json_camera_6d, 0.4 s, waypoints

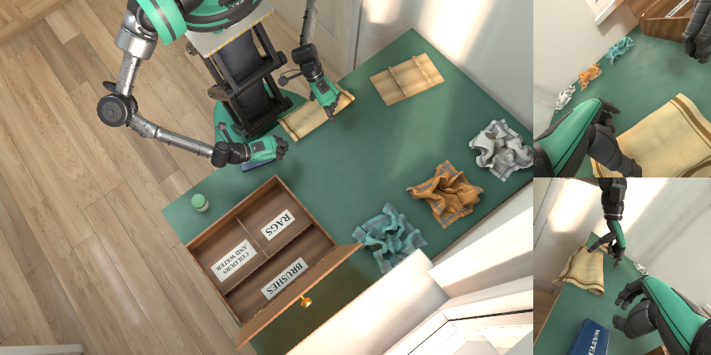R 37 -88 1464, 48 20 86, 83 -44 -36, 16, tips 15 31 124, 24 62 125, 6 62 125, -10 40 66, -22 39 60. L 191 -229 1504, 13 33 93, -59 -73 34, 69, tips 15 10 123, 15 -103 124, 6 -43 74, -10 -40 66, -21 -39 60. Base. Camera 2203, -12 -33 -93
{"right": {"position": [0.037, -0.088, 1.464], "rotation": [-0.302, -0.878, 0.373, 0.826, -0.436, -0.358], "gripper": 0.016, "thumb": [0.015, 0.031, 0.124], "index": [0.024, 0.062, 0.125], "middle": [0.006, 0.062, 0.125], "ring": [-0.010, 0.040, 0.066], "little": [-0.022, 0.039, 0.060]}, "left": {"position": [0.191, -0.229, 1.504], "rotation": [-0.799, 0.593, -0.100, -0.587, -0.734, 0.342], "gripper": 0.069, "thumb": [0.015, 0.010, 0.123], "index": [0.015, -0.103, 0.124], "middle": [0.006, -0.043, 0.074], "ring": [-0.010, -0.040, 0.066], "little": [-0.021, -0.039, 0.060]}, "base": [0.000, 0.000, 0.000]}

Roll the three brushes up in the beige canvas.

{"right": {"position": [0.037, -0.088, 1.464], "rotation": [-0.302, -0.878, 0.373, 0.826, -0.436, -0.358], "gripper": 0.016, "thumb": [0.015, 0.031, 0.124], "index": [0.024, 0.062, 0.125], "middle": [0.007, 0.062, 0.125], "ring": [-0.010, 0.040, 0.066], "little": [-0.021, 0.039, 0.060]}, "left": {"position": [0.192, -0.226, 1.515], "rotation": [-0.799, 0.593, -0.100, -0.587, -0.734, 0.342], "gripper": 0.054, "thumb": [0.015, -0.001, 0.125], "index": [0.015, -0.093, 0.126], "middle": [0.006, -0.044, 0.075], "ring": [-0.011, -0.040, 0.066], "little": [-0.021, -0.038, 0.060]}, "base": [0.000, 0.000, 0.000]}
